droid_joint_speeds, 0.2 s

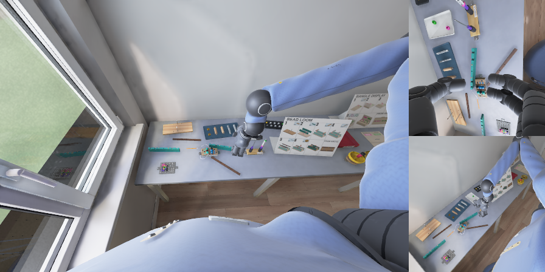R joints 102 47 -122 141 -69 -33 15, 552 -229 210, 34 0 -94, -91 25 -33, 40, tips 0 -33 158, 15 30 160, -15 30 160. Torso joints 722. Camera 130 -13 849, 61 -5 -79, -9 -100 0

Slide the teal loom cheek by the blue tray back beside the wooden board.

done
